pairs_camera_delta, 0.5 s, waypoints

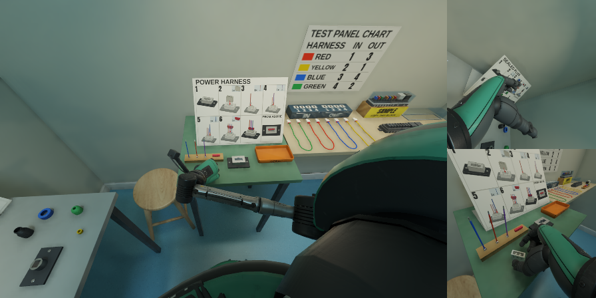R -85 78 672, -31 17 94, 81 -47 35, 20, tips 15 22 124, 15 71 125, 6 44 74, -10 40 66, -21 39 60. L -582 284 55, -6 -82 57, 98 -15 -11, 96, tips 15 12 123, 21 -106 124, 4 -106 125, -13 -107 122, -28 -104 102. Base. Head -29 45. Camera 588, 2 -67 -74

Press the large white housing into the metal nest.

R: position x=+0 y=+3 z=+3 rotation rx=-0.5 ry=-0.5 rz=+0.3 grip=-6 thumb thumb_x=+0 thumb_y=+5 thumb_z=+0 index index_x=+0 index_y=-4 index_z=+0 middle middle_x=+0 middle_y=+0 middle_z=-1 ring ring_x=+0 ring_y=+0 ring_z=+0 little little_x=+0 little_y=+1 little_z=+1 | L: position x=+0 y=+0 z=+0 | base forward=+0 left=+0 turn_left=+0.0
